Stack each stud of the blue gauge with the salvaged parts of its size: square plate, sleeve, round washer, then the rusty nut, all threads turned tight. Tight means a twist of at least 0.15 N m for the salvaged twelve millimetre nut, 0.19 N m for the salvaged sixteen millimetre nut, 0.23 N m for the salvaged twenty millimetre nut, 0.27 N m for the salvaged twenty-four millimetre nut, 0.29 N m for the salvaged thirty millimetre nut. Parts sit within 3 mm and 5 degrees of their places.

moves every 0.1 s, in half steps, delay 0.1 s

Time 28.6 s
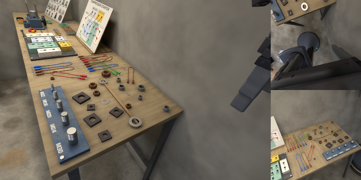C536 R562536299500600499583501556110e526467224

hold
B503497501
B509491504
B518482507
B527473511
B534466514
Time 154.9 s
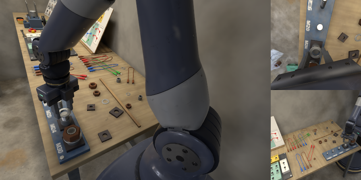C536 R455604340500600500549500587041e501477315

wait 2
R500502500
R500506498
R502508498
R502508500
R502508500
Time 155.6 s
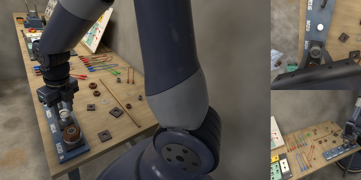C536 R455605340500600500549500587041e499478316

R502508500
R502508500
R502508500
R502510500
R502510500
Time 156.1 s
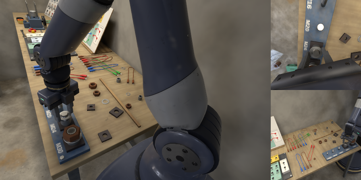C536 R455608340500600500549500587041e498479317

R502508500
R502508500
R502508500
R502506500
hold
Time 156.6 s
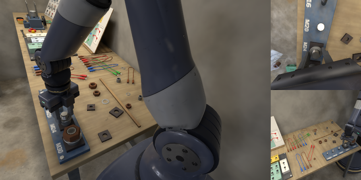C536 R455610340500600500549500587041e496481318

hold
R502500500500500500512
hold
hold
hold
hold
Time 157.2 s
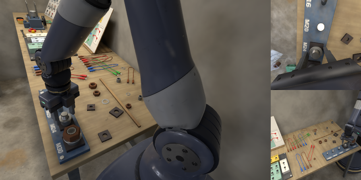C536 R455611340500600500549500587053e496481318

hold
R502484498
R502470500
R504458511
R506454529500498500500
R509468560500496500500
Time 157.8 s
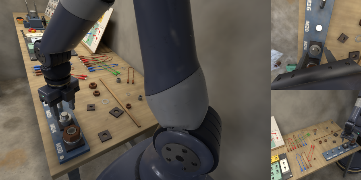C536 R456602343500600500548500588053e501477316

R515490587500492500497
R517504602500488500500
R516512606502486498500
R516514608502486498500
R516516606502486500500
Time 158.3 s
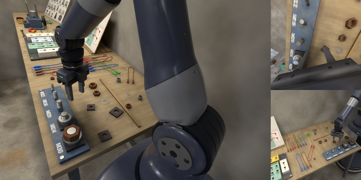C536 R459603370500600500538500592050e501483330

R517516604502486500500
R517516604502486500500
R517518604502486500500
R517522600502486500500
R514528583502486498500
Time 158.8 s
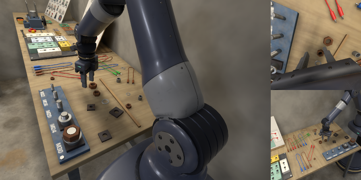C536 R463609398500600500526500597050e501493346

R509530560502488500500
R505528533500490500500
R504522513500494500500
R502512502
R502502498502500500500
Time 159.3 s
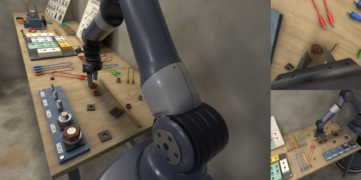C536 R465615407500600500518500598050e500501354

R500498498
R500498498
hold
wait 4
R501500496
R501504496
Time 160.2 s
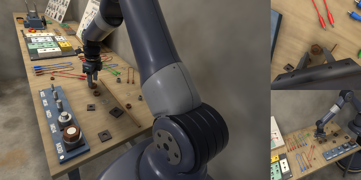C536 R465616406500600500518500598050e499500353

R500508498
R502510498
R502510498
R502510498
R502510500
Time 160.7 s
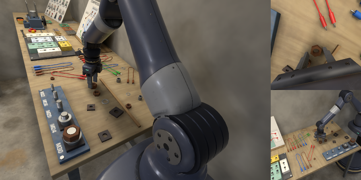C536 R464618406500600500518500598050e499502354

R502510500
R502510498
R500510498
R500506498
hold
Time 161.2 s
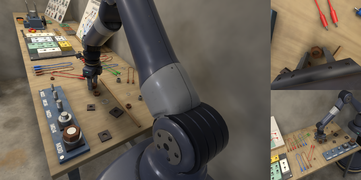C536 R464621406500600500518500598050e498503355

R502500498500500500460
R502500498500500500460
R502498500500500500460
R502498500500500500461
hold
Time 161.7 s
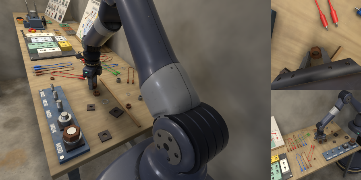C536 R465621406500600500518500598035e498504355

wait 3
R500496498
R500492498
R502486498
R502482498500498500500
R501478494500488500500
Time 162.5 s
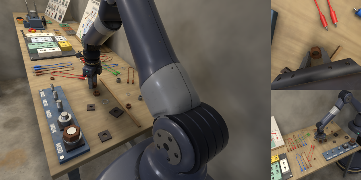C536 R465619406500600500518500598035e499502355

R500474490500476500500
R499474482500468500500
R498476473500464500500
R497478465500462500500
R498480461500462500500
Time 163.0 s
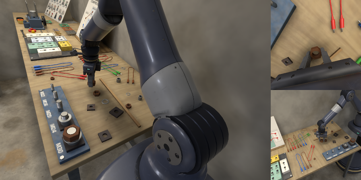C536 R464613401500600500488500599035e499497350

R496482459500462500500
R496482459500462500500
R496484459500462500500
R496486459500462500500
R494486459500462500500
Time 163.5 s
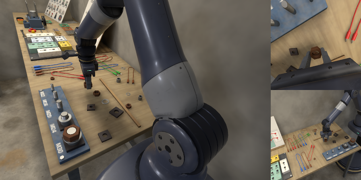C536 R462609390500600500453500588035e500491342

R496488457500462500500
R496488457500462500500
R496488457500462500500
R494488459500462500500
R496488457500462500500
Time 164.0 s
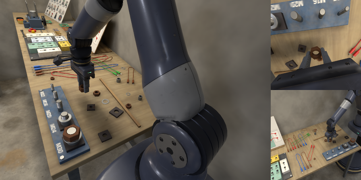C536 R461606378500600500425500566035e500486335

R496488457500462500500
R496488459500462500500
R494488457498462500500
R496488457498462500500
R496488459500462500500
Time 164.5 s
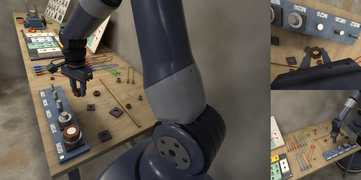C536 R459603367500600500406500534035e501482328

R496488459500462500500
R496488459500462500500
R496488457500462500500
R494488457500462502500
R496490457500462500500
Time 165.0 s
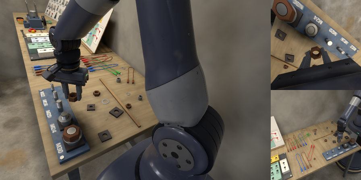C536 R458601355500600500400500498035e503478321

R496490459500462500500
R496492459500462500500
R496494461500462500500
R498498463500462500500
R497500469498462500500
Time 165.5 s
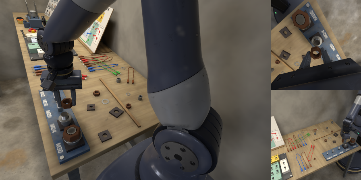C536 R456599344500600501407500462035e504476315

R498504475498462500500
R499508482500462500500
R500510488500462500500
R501506494500468500500
R502504498500476502500
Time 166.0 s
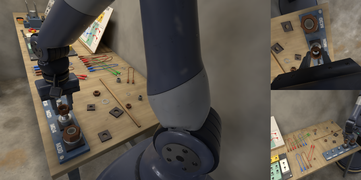C536 R455601340501600500426500433035e502477314

R502504500500488502500
R502504500
R502502500
hold
hold
hold
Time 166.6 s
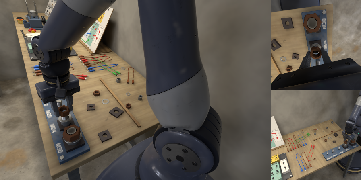C536 R456602340500600500430500429035e502477315

hold
hold
R502500502
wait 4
R502500498
R502504498
R500508500
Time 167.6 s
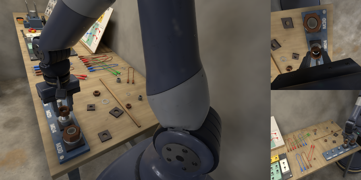C536 R456603340500600500430500429035e501477315

R500510500
R502510500
R502508500
R502498500
hold
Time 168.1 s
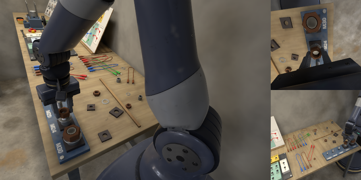C536 R455605340500600500430500429035e500478315

hold
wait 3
R502498500500538500500
R502498500500578500500
R502498500500596500500
R502498500500600500500
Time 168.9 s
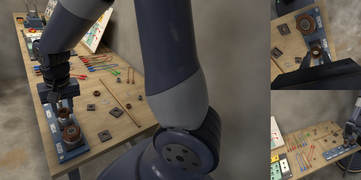C536 R455605340500600500408500460035e500478315

R504498501500602500500
R504498501500604502500
R504498501500604502500
R504498501500602502500
R504498501500604502500
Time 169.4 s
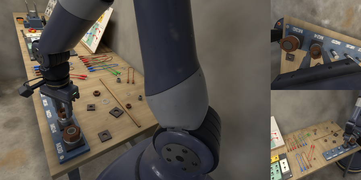C536 R455605340501600500415500553035e500478315

R504498501500604502500
R504498501500602502500
R504498501500602502500
R504498501499604504500
R504498501499604504500
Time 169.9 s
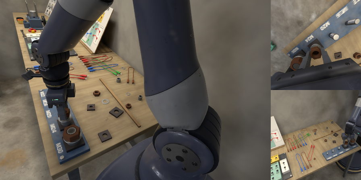C536 R455605340501600500495500600035e500478315

R504498501500606502500
R504498501500604502500
R502498500500604502500
R502498500500604502500
R502500500500604502500
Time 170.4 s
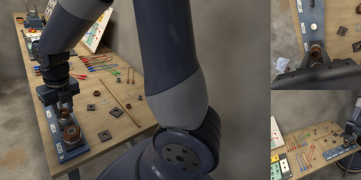C536 R455605340501600500580499559035e499478315

R502500500500604502500
R502500500500602502500
R502500500499604504500
R502500500499604504500
R502500500499602504500
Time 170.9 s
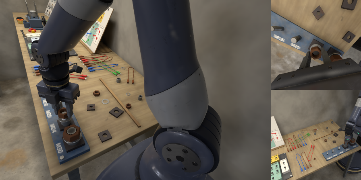C536 R455605340501600500594499467035e499478316

R502500500500604502500
R502500500502604502500
R502500500502606502500
R502500500502600502500
R502498500502586502500
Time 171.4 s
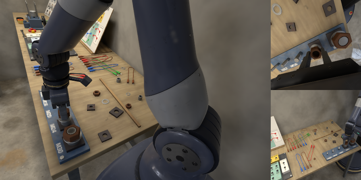C536 R455605340501600500525499403035e499478316

R502498500502568502500
R502498500502540502500
hold
hold
R502500500502500502512
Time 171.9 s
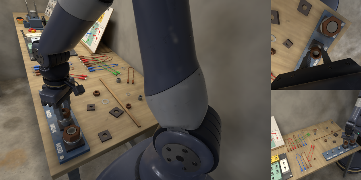C536 R455605340501600500484500401035e499478316

hold
hold
hold
R502498500500492500500
R502498500500458500500
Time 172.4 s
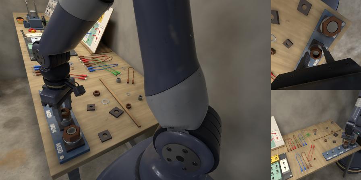C536 R455605340500600500484500401047e499478316

R502498500500422500500
R502498500500400500500
R502498500502392500500
R502498500502390500500
R502498498500390498500
